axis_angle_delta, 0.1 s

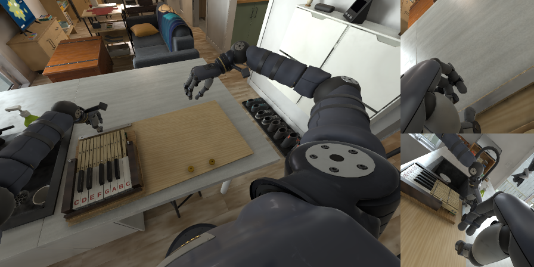R 520 -281 1132, 11 42 -90, 24 87 43, 14, tips 15 32 124, 24 61 125, 6 61 126, -10 40 66, -21 39 59. L 757 94 961, 0 0 -100, -98 19 0, 13, tips 17 -27 106, 18 -66 107, 6 -43 74, -10 -41 66, -21 -39 60. Base. Camera 113 -42 1498, 51 -34 -79, -55 -83 0

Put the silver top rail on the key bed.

right position: 0.0 0.0 0.0; gripper: 1.4; thumb: 0.0 0.0 0.1; index: 0.0 0.0 0.0; middle: 0.0 0.0 0.0; little: 0.0 0.0 0.0
left position: 0.0 0.0 -1.1; rotation: 0.13 -0.91 0.39 0.1; gripper: 1.3; thumb: 0.0 0.0 0.0; index: 0.0 0.0 0.0; middle: 0.1 0.0 0.0; little: 0.0 0.0 0.0
base: 0.0 0.0 0.0
